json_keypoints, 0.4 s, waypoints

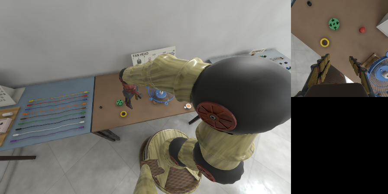R 390 221 151, 0 0 -100, 74 -68 0, 70. Base. Camera 41 183 789, 51 -8 -86, -15 -99 0
{"arm": {"points": [389.4, 220.5, 271.0, 356.7, 251.3, 150.9, 423.2, 190.0, 151.1]}, "base": [0.0, 0.0, 0.000]}

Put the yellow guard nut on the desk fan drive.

{"arm": {"points": [363.5, 314.0, 183.2, 325.8, 340.9, 63.6, 399.9, 289.0, 62.8]}}
